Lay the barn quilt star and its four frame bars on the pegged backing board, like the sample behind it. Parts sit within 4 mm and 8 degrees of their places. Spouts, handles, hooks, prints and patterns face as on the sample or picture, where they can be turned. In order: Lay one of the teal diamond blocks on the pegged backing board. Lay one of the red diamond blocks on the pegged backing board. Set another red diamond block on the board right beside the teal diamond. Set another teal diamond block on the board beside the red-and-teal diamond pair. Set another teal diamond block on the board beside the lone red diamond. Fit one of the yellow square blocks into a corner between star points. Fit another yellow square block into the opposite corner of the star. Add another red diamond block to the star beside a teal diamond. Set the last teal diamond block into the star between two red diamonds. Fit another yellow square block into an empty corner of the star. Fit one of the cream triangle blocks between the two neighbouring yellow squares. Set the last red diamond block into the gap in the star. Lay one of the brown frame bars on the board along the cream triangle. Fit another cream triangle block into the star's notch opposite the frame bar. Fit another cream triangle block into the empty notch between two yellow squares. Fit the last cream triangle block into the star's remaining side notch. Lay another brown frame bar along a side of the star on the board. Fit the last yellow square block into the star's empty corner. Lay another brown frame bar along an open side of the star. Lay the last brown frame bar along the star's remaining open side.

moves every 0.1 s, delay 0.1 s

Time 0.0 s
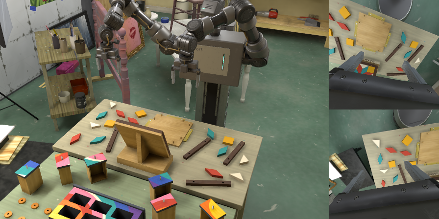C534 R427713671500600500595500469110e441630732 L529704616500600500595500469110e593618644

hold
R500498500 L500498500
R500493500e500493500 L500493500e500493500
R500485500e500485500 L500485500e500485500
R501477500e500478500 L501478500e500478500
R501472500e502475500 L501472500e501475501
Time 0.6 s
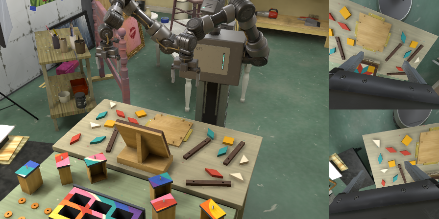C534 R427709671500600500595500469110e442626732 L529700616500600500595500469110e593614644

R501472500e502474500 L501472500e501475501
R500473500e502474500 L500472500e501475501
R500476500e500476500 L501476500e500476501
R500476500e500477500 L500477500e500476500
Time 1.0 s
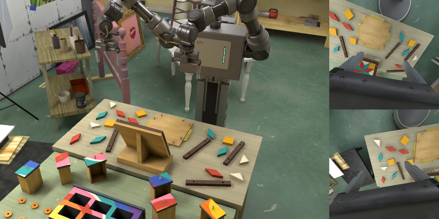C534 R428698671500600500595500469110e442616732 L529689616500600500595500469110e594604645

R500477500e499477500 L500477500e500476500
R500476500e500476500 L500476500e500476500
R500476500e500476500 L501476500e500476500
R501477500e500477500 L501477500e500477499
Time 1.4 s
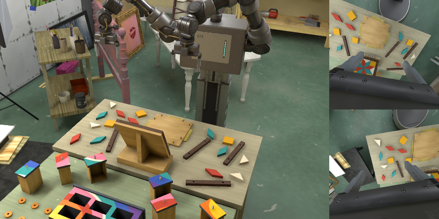C534 R427689671500600500595500469110e442607732 L529680616500600500595500469110e593595645

R501477500e500477500 L500477500e500477500
R501478500e499477500 L500478500e500477499
R500481500e497479500 L500482500e499477498
R500489501e497486500 L501489500e499484497
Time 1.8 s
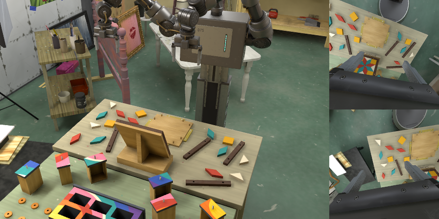C534 R428681671500600500595500469110e442598732 L529671616500600500595500469110e593586644

L500496500
hold
hold
hold
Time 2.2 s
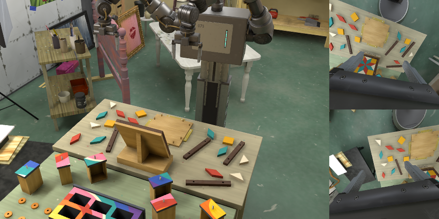C534 R427679672500600500595500469110e441596732 L529670616500600500595500469110e593584644

hold
hold
B500500494
B500500484
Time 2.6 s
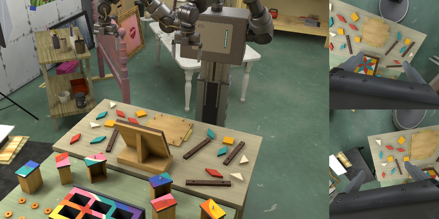C534 R427679672500600500595500469110e441596733 L529670616500600500595500469110e593584644

B500500471
R499500502 B500500459
B500500448
L499499502 B500500439
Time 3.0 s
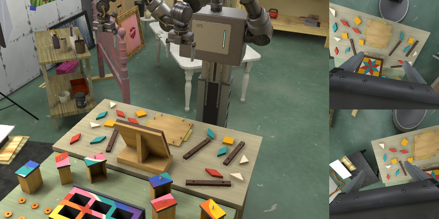C534 R423679689500600500591500459110e444596748 L518670622500600500591500459110e585584643

R500500502 B500500433
L500500501 B500500426
R501499501 B500500420
R500499501 L500500501 B500500418
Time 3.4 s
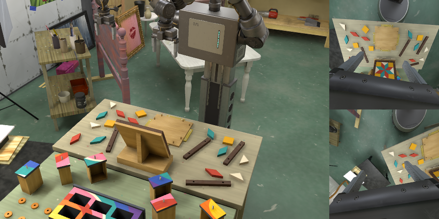C534 R420679722500600500580500441110e452597775 L499670637500600500581500441110e568584643

B500500418
B500500418
B500500421
B500500427
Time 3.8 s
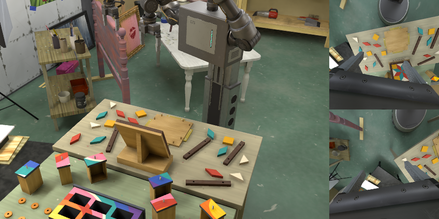C534 R425679759500600500564500424110e469597803 L482670658500600500565500424110e551584648

B500500432
B500500440
B500500450
B500500461
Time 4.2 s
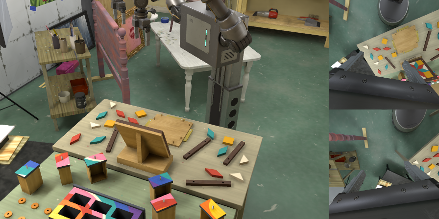C534 R434679785500600500550500413110e485597821 L473670676500600500550500413110e539584654

R500499497 L501500498 B500500472
B500500484
R500499497 L501500497 B504500495
B515500500
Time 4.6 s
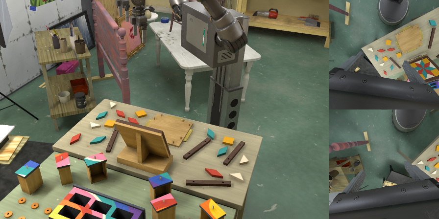C534 R438679793500600500545500411110e490596825 L470670682500600500545500411110e535584656

B531500501
R495502497 B544500501
B549500501
B543500501
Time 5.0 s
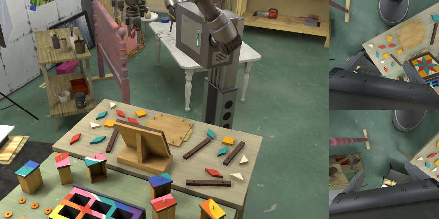C534 R423679785500600500545500411110e476596818 L456670674500600500545500411110e521584648

B530500500
B512500501
B501500508
B498500520
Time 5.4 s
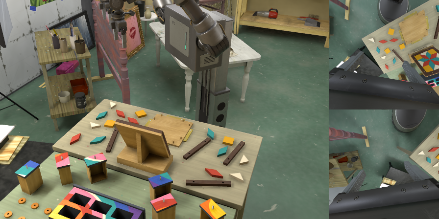C534 R414680780501600500546500411110e469596814 L448671669501600500546500411110e515584644

R507497502 L508496502 B499500534
R497500495 B500500547
B500500558
B501500567
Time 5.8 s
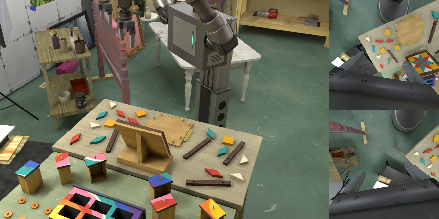C534 R408679763500600500556500417110e456596802 L455670657500600500557500417110e523584640

R501499499 L502500499 B501500574
B500500578
R506497501 B499500580
L502499499 B499500579
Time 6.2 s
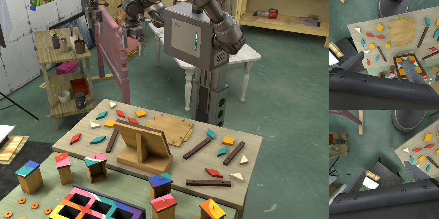C534 R401679728500600500573500432110e438596777 L470670636500600500573500432110e539584634

B500500578
B500500574
B501500567
L501499502 B500500559
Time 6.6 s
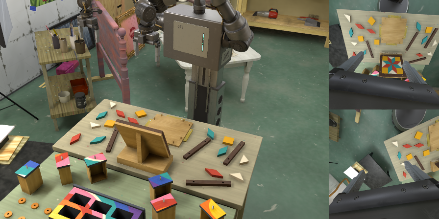C534 R399679694500600500586500449110e426596750 L487670618500600500586500449110e556584631

B500500549
R500499502 B500500538
B500500523
R498501502 B500500511
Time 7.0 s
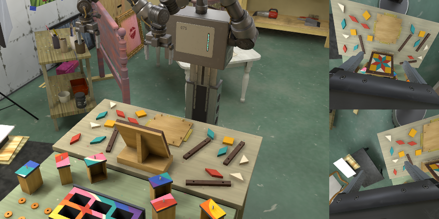C534 R403679676500600500591500459110e422596735 L498670611500600500591500459110e564584632

R499501503 L498500502
hold
hold
hold
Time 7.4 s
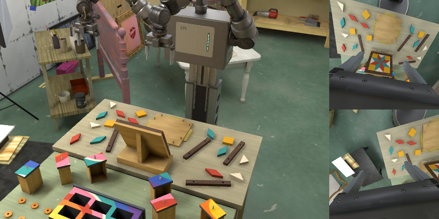C534 R402679676500600500592500460110e422596735 L498670611500600500592500460110e564584632

hold
R500500499
hold
hold
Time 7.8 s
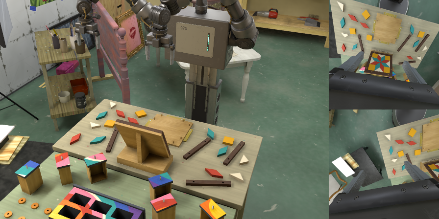C534 R402679676500600500591500460110e422596735 L498670611500600500592500460110e564584632

hold
hold
hold
R500500500
R498501502500501500500
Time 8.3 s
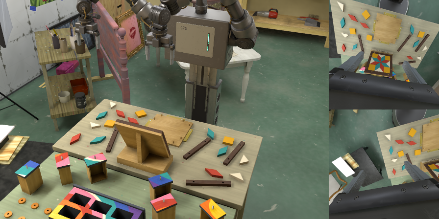C534 R402679676500600500591500460110e422596735 L498670611500600500592500460110e564584632

R496502506499502500500
R492505510498504500500
R489508515497505499500e496510518
R486512519497507499500e495513522
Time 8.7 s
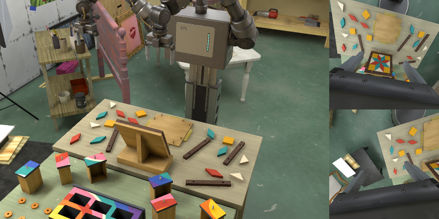C534 R400681679500600498590499456110e421599739 L498670611500600500592500460110e564584632

R485515522496508499500e494516526
R484520525496509498500e492522529
R485526526496510497500e490527531
R486533526496510496500e489533531
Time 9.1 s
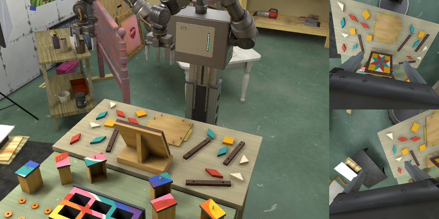C534 R394688689503600492584494446110e418607750 L498670611500600500592500460110e564584632

R490539524495509496500
R494546522496508495500
R499550517496507494500e487547523
R504555510497506493500e485552517
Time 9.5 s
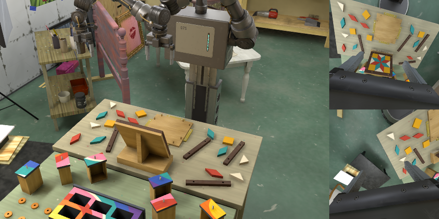C534 R391705697508599485576484437110e414622761 L498670611500600500591500460110e564584632

R510558503498504493500e484555511
R515559496499502493500e484553503
R520558488499499494500e484553495
R524556481499496494500e484551487
